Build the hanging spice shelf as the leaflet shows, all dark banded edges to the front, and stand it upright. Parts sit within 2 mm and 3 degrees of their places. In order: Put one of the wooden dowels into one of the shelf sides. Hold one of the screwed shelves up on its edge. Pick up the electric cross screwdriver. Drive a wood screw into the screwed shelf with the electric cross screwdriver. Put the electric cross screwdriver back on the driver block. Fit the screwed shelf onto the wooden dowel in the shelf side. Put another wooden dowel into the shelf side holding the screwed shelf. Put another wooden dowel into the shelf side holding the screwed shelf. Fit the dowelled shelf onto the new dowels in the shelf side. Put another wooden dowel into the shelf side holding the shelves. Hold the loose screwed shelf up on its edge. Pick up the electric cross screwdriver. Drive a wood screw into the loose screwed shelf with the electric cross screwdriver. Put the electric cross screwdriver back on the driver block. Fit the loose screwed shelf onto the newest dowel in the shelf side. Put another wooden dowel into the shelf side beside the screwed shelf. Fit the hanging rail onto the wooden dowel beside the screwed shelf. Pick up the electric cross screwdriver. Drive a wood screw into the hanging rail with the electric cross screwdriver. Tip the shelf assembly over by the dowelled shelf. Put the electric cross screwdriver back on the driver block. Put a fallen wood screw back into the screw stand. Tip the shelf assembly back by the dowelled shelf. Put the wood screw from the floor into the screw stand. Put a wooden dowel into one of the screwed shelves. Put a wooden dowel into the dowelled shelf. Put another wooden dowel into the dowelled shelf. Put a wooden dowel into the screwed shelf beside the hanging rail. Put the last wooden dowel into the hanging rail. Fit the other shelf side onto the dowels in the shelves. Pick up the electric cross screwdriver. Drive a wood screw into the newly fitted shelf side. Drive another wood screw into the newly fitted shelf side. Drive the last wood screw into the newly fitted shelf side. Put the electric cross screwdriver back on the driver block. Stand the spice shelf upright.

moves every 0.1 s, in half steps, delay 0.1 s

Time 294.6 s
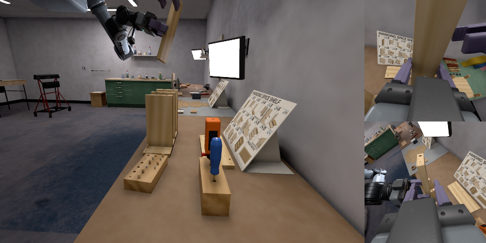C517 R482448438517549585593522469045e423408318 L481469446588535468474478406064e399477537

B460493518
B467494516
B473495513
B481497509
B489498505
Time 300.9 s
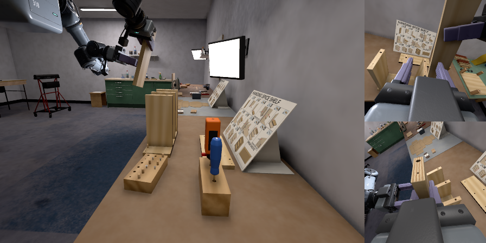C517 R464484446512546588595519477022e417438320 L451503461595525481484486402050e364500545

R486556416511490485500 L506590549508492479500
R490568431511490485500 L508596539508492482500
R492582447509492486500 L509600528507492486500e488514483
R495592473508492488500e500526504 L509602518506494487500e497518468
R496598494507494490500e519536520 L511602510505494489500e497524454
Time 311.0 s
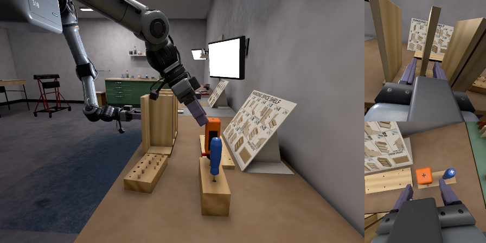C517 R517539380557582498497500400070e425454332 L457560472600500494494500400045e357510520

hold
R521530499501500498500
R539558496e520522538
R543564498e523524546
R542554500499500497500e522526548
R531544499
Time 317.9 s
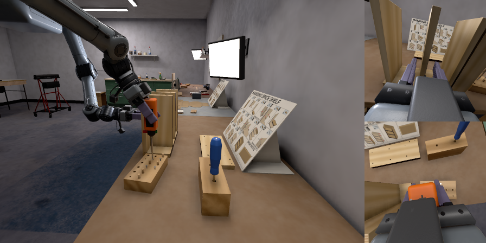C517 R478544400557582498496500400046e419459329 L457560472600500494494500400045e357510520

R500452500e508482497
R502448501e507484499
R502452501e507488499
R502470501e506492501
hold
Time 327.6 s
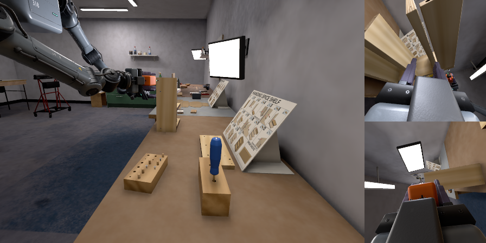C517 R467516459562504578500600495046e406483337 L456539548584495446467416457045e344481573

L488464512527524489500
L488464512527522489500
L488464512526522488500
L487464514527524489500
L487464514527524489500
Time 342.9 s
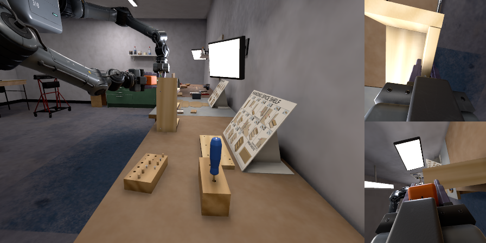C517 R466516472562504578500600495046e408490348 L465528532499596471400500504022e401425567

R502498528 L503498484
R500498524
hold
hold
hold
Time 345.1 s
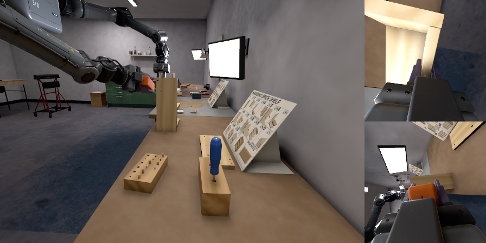C517 R468522443562535570498590457046e407470325 L465528532498595470400500506022e401426567

R510518436463500503500
R510518436463498503500
R511518434463498503500
R512516433464500501500
R511516434462500500500
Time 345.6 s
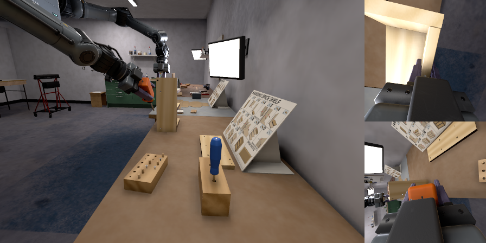C517 R470527425560559554497569428046e406459318 L465528532498595470400500506022e401426567

R510516436462500502500e507468490
R511516434463500503500
R512516433463500503500
R510516432462500502500
R512514433462500502500
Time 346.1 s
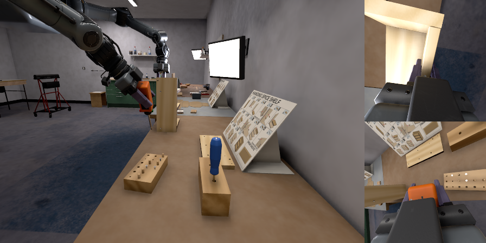C517 R473532406559575529496539408046e407452316 L465528532498595470400500506022e401426567

R510514432463500503500
R512514433463500503500
R511518434462500500500
R508534446469500501500
R506548459477500502500e512512512
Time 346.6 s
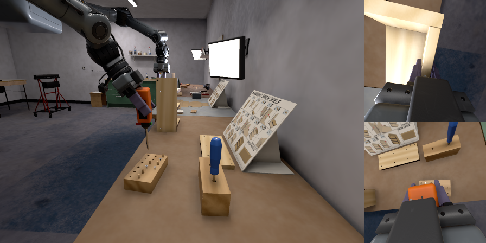C517 R475538388557582503496506400046e409452317 L465528532498595470400500506022e401426567

R504534478487500500500e510508511
R503510495
R500500500
hold
hold
hold
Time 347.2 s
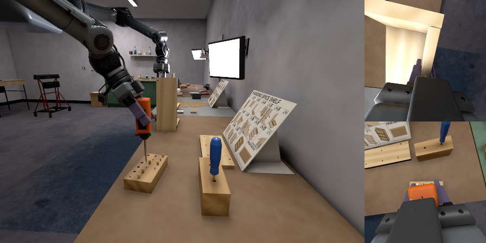C517 R475543385557582498496500400046e410453318 L465528532498595470400500506022e401426567

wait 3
R502498501
hold
hold
R504506502
R504514502
R501514503
R501510503
R500510500
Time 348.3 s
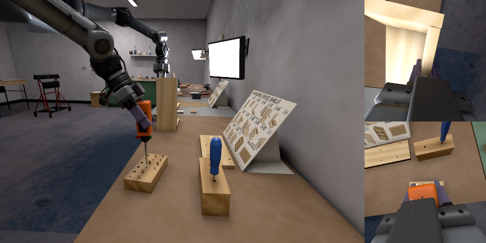C517 R475546386557582498496500400046e410455319 L465528532498595470400500506022e401426567

R498512499
hold
hold
hold
hold
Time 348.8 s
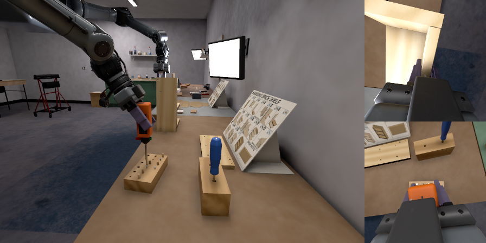C517 R475546386557582498496500400046e410455319 L465528532498595470400500506022e401426567

hold
hold
hold
hold
R501498498
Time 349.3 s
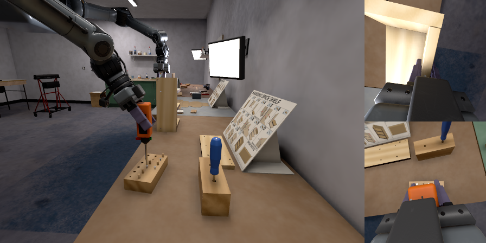C517 R475546386557582498496500400046e410455319 L465528532498595470400500506022e401426567

R503490499
R504478500
R504466500
R502458501
R502452501
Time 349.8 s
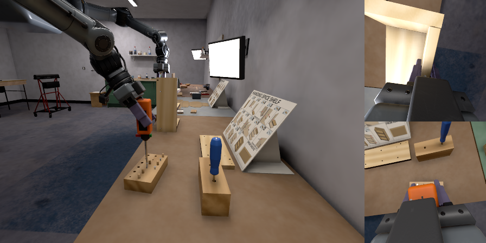C517 R476542386557582498496500400046e410453318 L465528532498595470400500506022e401426567

R503448499
R503452499
R502470501
hold
hold
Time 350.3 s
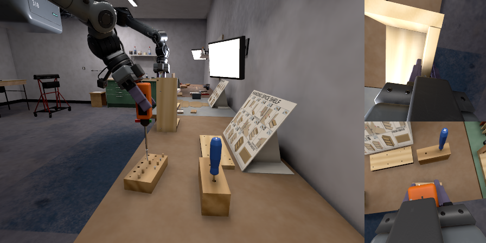C517 R476531385557582498496500400046e410450317 L465528533498595470400500506022e401426567

hold
hold
R497496525515500501500
R493492548531500499500
R490488555536500499500
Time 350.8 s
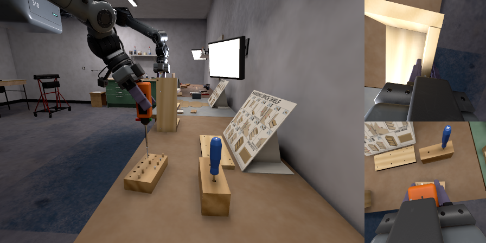C517 R475531391557582507496511401046e408450316 L465528533498595470400500506022e401426567

R492486556537500497500e484492488
R493486557537500497500
R492484554537500497500
R492484554538500498500
R492486556538500498500
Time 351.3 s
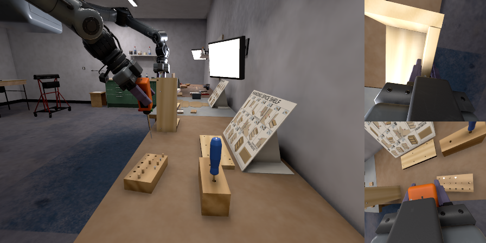C517 R472528406559574534496544410046e404450314 L465528533498595470400500506022e401426567

R492484554537500497500
R491484553537500497500
R491484553537500497500
R492484554537500497500
R492484554538500500500
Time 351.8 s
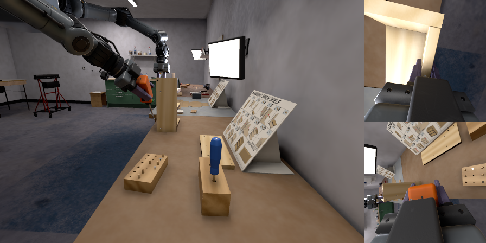C517 R470524421560557556497572431046e403455315 L465528533498595470400500506022e401426567

R491484551538500500500
R491482551537500497500e505530518
R491482551537500497500e506532520
R491482551537500497500e505538522
R490484549536502499500
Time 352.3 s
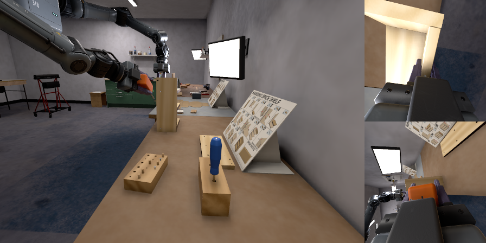C517 R467520435561533572498592460046e403464319 L465528533498595470400500506022e401426567

R490484549536502499500
R491482551537500497500
R493486561532500497500
R496488571527500499500
R498492574518500500500
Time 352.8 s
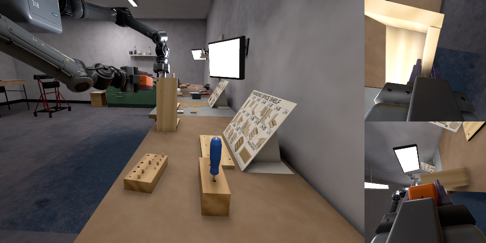C517 R465516451561508579499599490046e404479330 L465528533498596470400500506022e401426567

R503496565509500500500e515536553
R502500538504500500500e512518532
R501498512
R500498500
hold
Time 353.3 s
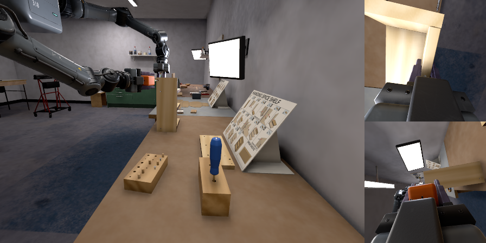C517 R465516460561505579500600494046e406484337 L465528533498595470400500506022e401426567

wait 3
R503498504
R505496509
R506494511
R505496509
hold
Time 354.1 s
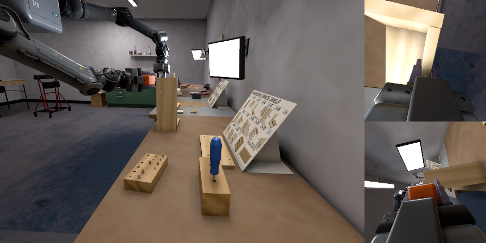C517 R466515462561505579499600494046e407484339 L465528533498595470400500506022e401426567

R502498501
R503498504
R502498505
R501498507
R501498507
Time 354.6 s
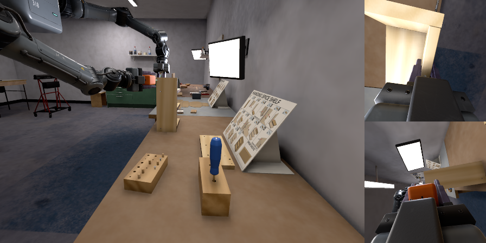C517 R466515463561505579500600494046e407485340 L465528533498595470400500506022e401426567

R501500507
R501500507
R501498512
R501498516
R501500522
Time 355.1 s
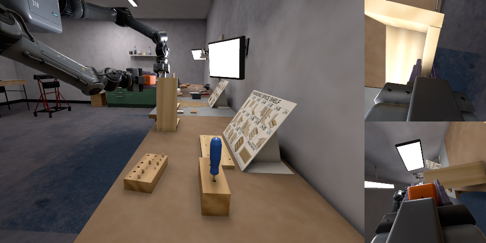C517 R466516463562505578500600494046e407486341 L465528533498595470400500506022e401426567

R500500524
hold
R496494518
hold
hold
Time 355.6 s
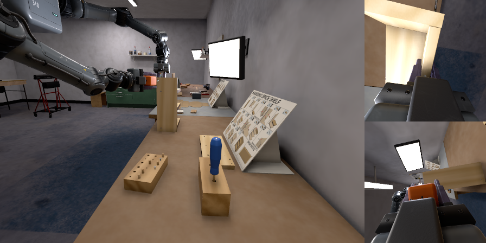C517 R466516465562506578499600493046e408487343 L466528534499596471400500506022e401425567

hold
hold
hold
hold
hold
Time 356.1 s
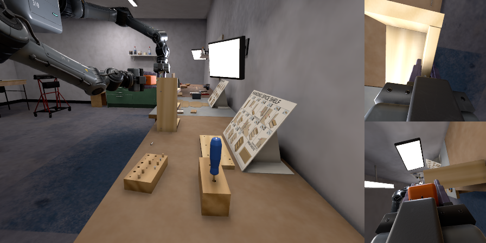C517 R466516467561505579500600495046e408487343 L466528533499596471400500505022e401425567

R509508476485500499500
R516516452469498501500
R518518442463498503500e515448454
R517518444463500503500e514448460
R519518445464500501500e512454466
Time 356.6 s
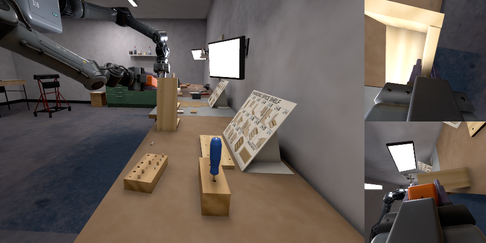C517 R469520457561523576499596472046e410477334 L465528533499596471400500505022e401425567

R520518443462500500500e508456468
R517518444462500502500e508458473
R517518444463500503500e507460477
R518518442464500501500e508462479
R517516440464500501500
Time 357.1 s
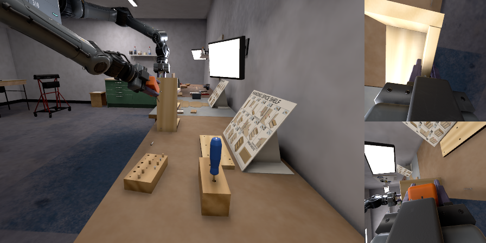C517 R474525442560549563497580440046e412466327 L465528533499596471400500505022e401425567

R516516441463500503500
R518516442462500502500
R519516440462500502500
R520516439463500503500
R519514440464500501500
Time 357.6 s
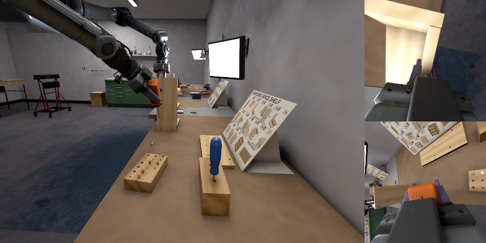C517 R478530425559569542497554416046e415459324 L465528533499596471400500505022e401425567

R516512441464500501500
R517514440462500502500e520486509
R519514440462500502500e524488516
R517514440463500503500e521492516
R516518441463500503500e518500517
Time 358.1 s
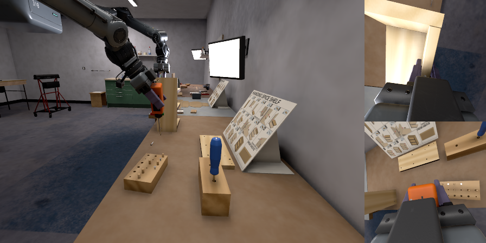C517 R483534409558580516497521402046e419456327 L465528533499596471400500505022e401426567

R515536450469500501500e515508520
R511548463478500501500
R505534480488500501500
R503510493496500500500
hold
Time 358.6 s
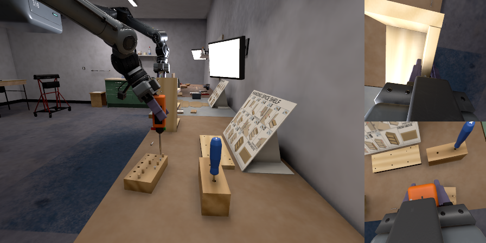C517 R486543399557582498497500400046e421458330 L465528533499596471400500505022e401425567

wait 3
R500498500
hold
hold
R498506499
R498514499
R498514499
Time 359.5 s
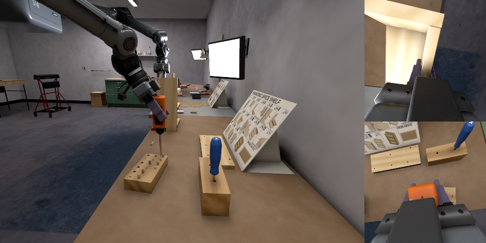C517 R486544399557582498497500400046e421459331 L465528533499596471400500505022e401425567

R500510500
R500510500
R498510499
hold
R496510498
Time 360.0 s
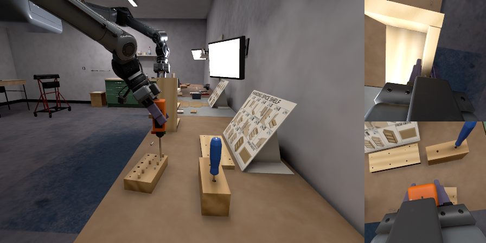C517 R486546399557582498497500400046e421459331 L465528533499596471400500505022e401425567

hold
R498508499
hold
hold
hold
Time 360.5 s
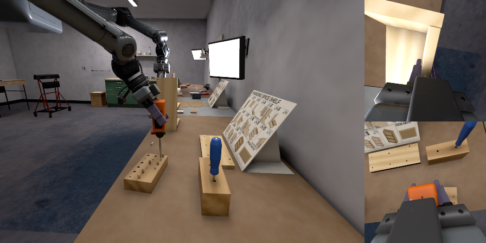C517 R486547399557582498497500400046e421460331 L465528533499596471400500505022e401425567

hold
R499498497
R501490498
R503478499
R504466500
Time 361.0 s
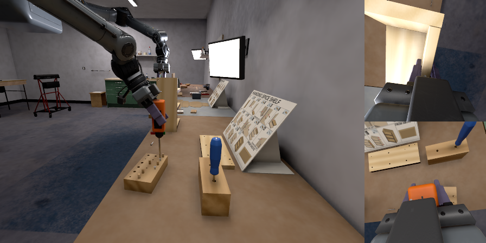C517 R485546399557582498497500400046e421459330 L465528533499596471400500505022e401426567

R503458499
R503452499e507480499
R501448498
R501450498
R501470498
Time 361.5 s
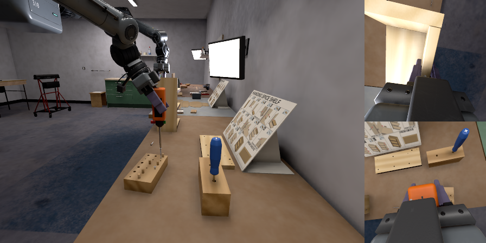C517 R485534399557582498497500400046e422455329 L465528533499596471400500505022e401425567

hold
hold
R493496519515500501500
R487492538531500499500
R484490543536500499500
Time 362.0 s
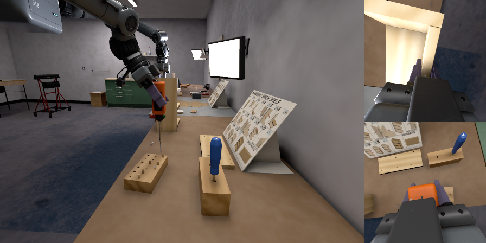C517 R485531402557582505496508400046e420454327 L465528533499596471400500505022e401425567

R484488543536500499500
R484486543537500497500
R484486543537500497500
R484486543538500498500
R484484543538500498500e478502485
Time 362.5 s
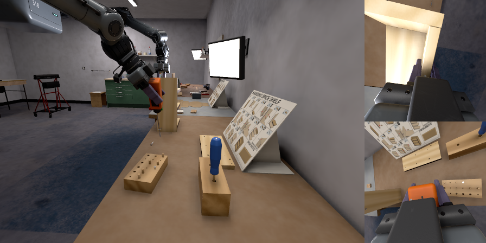C517 R480528414558575531496541409046e412455321 L465528533499596471400500505022e401425567

R482484543537500497500e482502487
R482484543537500497500
R483486541537500497500
R484484539537500497500
R485484542538500500500
